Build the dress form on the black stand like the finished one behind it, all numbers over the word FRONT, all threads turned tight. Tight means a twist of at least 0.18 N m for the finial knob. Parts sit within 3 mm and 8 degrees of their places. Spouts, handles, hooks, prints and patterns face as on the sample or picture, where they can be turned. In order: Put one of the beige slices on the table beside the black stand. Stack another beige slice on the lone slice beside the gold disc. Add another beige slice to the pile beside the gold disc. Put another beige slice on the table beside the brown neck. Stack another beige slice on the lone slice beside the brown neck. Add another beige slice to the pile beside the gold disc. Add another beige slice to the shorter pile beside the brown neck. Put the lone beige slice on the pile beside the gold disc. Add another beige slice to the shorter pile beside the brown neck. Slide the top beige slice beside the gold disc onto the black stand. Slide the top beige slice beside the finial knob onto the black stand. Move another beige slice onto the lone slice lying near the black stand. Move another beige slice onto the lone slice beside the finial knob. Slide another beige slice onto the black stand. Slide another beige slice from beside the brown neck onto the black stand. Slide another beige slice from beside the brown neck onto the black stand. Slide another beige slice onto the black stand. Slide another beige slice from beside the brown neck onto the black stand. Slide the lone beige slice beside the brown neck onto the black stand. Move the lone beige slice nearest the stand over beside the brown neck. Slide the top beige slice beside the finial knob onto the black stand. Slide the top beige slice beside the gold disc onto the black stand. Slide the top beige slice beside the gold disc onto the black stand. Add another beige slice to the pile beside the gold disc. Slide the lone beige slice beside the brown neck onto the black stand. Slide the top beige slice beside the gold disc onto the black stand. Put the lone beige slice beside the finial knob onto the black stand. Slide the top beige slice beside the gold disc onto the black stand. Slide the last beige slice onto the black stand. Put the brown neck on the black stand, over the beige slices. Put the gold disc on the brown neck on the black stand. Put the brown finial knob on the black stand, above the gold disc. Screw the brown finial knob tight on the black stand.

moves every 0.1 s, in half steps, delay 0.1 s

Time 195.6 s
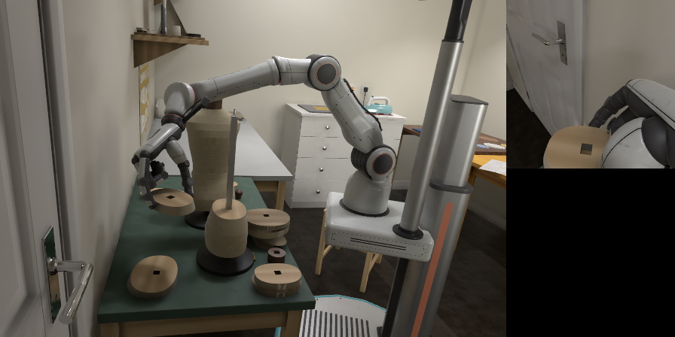C518 R458591464536586463425503434055t521514677i522617678m509564589r485560580l469559573e553516537

R531398520501522498500
R531398520500522500500
R533396521502524501500
R534394519502524501500
R535398520500524500500
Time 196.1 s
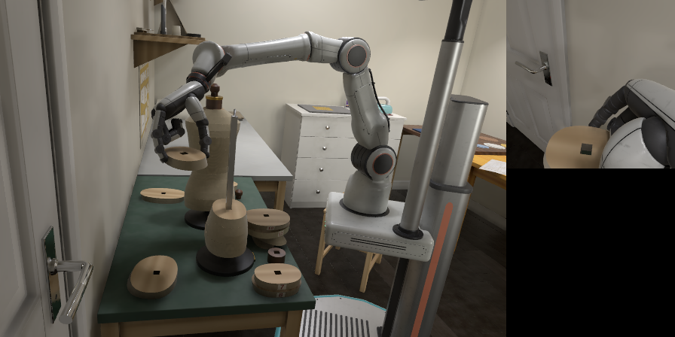C518 R465564469526586456412503453055t521514677i522617678m509564589r485560580l469559573e574502541

R537398522500524500500
R540400524501524503500
R546404526501524503500
R556414534499524502500
R565426543499526502500
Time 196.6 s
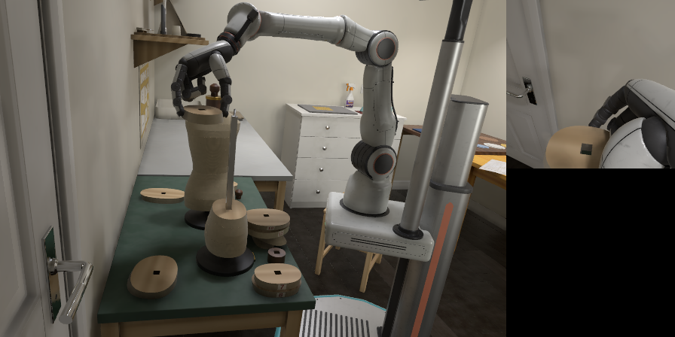C518 R475538475513586450403501476055t521514677i522617678m509564589r485560580l469559573e595496546

R577448552499526502500
R583472557502522501500
R571500550502516501500
R549520535503512499500
R525528518
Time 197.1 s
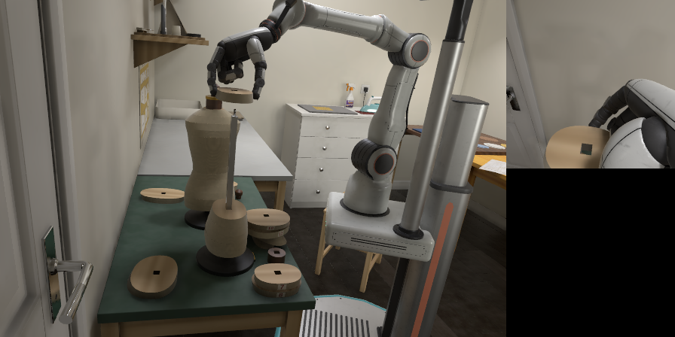C518 R493530488500585447400498497055t521514677i522617678m509564589r485560580l469559573e622495553

R508524507503500499500
R499514502
hold
R501500503
hold
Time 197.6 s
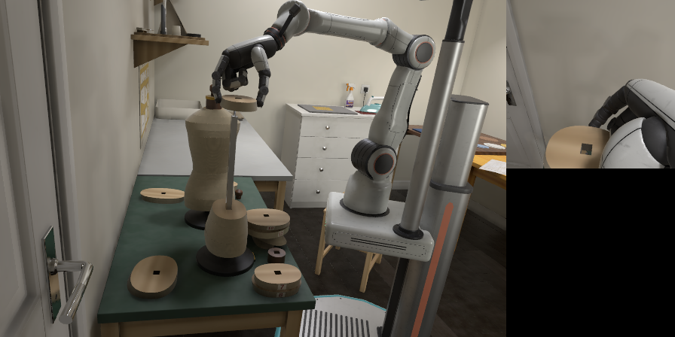C518 R495534489500586449400499498055t521514677i522617678m509564589r485560580l469559573e627496555

hold
R496500500499502497500
R489504500499504497500
R491514501t504544492r500501499
R497520501
R499520502
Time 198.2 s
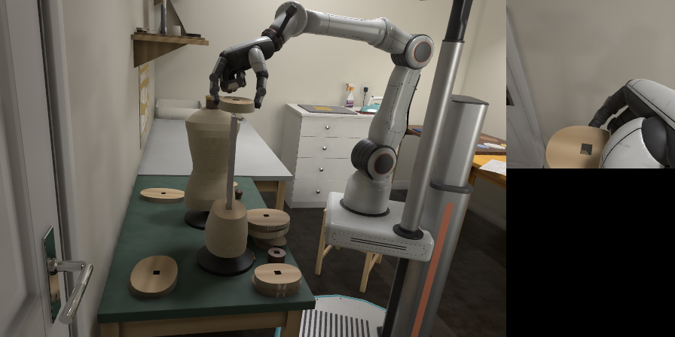C518 R494536489501586448400501500055t521514677i522617678m509564589r486560580l469559572e625496554

R501518503
R501516503
R502518501
R502526501
R501540503
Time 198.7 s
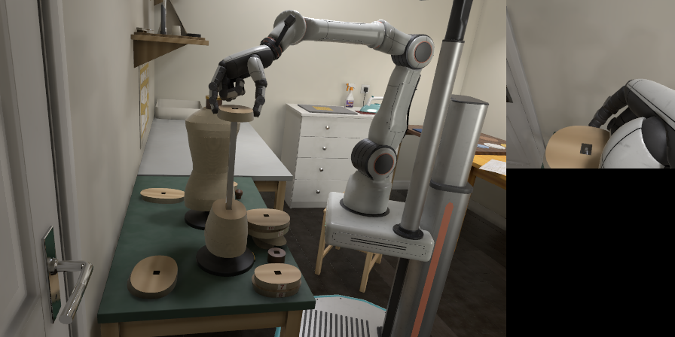C518 R494541489500586448400501500055t522514677i522617678m509564589r486561579l469559572e626496554

R501564503
R501582503
R501590503
R501590503
R501590503
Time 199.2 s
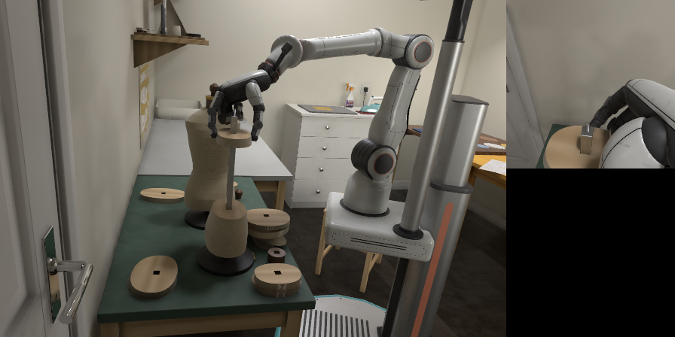C518 R494557489501586448400501500055t522514677i522617678m509564589r486561579l469559572e625496554

R501588503
R501588503
R502590501
R504590501
R503588503
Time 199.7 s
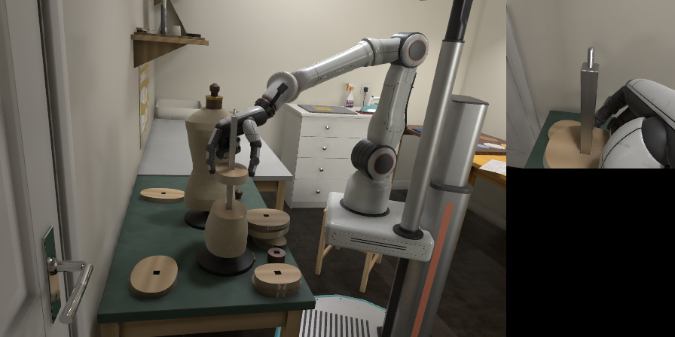C518 R494581489501586448400501500055t522514677i522617678m509564589r486561579l469559572e619495553

R501578503
R501564503
R503542503
R501526503
R502514501
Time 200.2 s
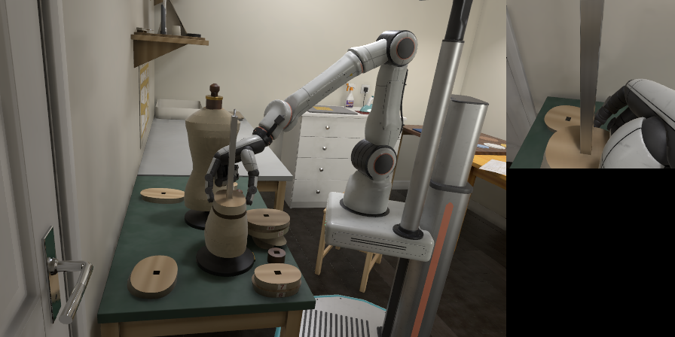C518 R494602489501586448400501500055t522514677i522618678m509564589r486561579l469559572e610494550

R502508501
hold
hold
Rt502533495i502467495
R502500501498500499500t500511499i500489499
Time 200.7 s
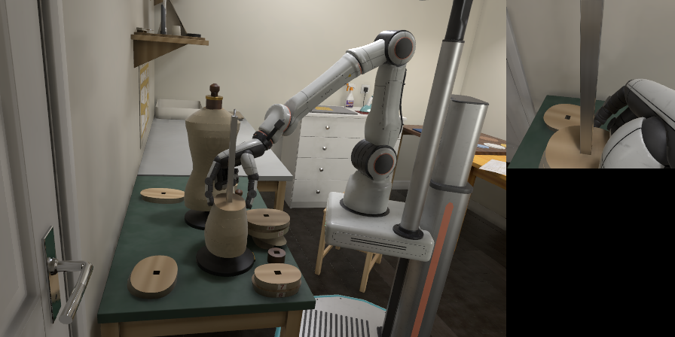C518 R494605489500585448400500500055t522514677i522618678m509564589r486561579l469559572e609494550

R501500503496500500500t500499500i500501500
Rt500499500i500501500
R501498503496500499500t500498500i500501500
R501494503496500499500t500498500i500502500
R502478507t500494500i500505500m500499502r500499502l500499502
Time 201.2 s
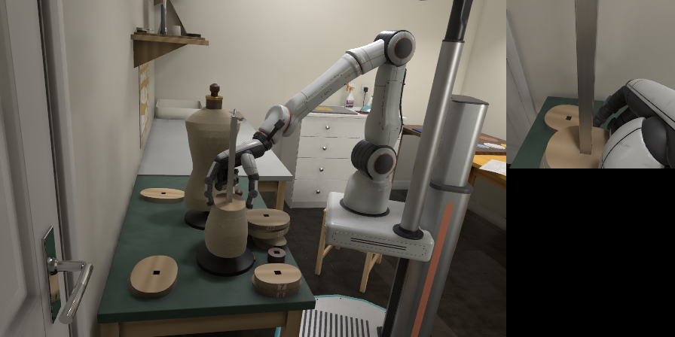C518 R494605489500584446400500500059t522512677i522620678m509564589r486561579l469559572e609494550

R504460512498502499500t500490500i500511500m500499508l500500504
R515454516500506496500t499489500i499513500m500497510r500497508l501497507
R527462521503512493500i499507500m500498510r500498506l501498504
R531466520503516491500m500500508r500499504l502496505
R534474517502516488500r500498505l501498504
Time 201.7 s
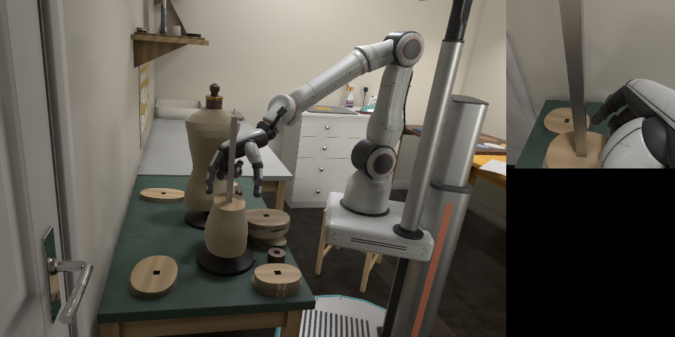C518 R497597492500584445400503505076t521500677i522634678m509561599r486558586l469557579e618495552

R537484514502518488500t500501500m500501503
R541490511504520489500m500500502r500499504l500500502
R541490509504520489500r500500503l500501502
R545492506505520487500
R546494502505522487500r500501502
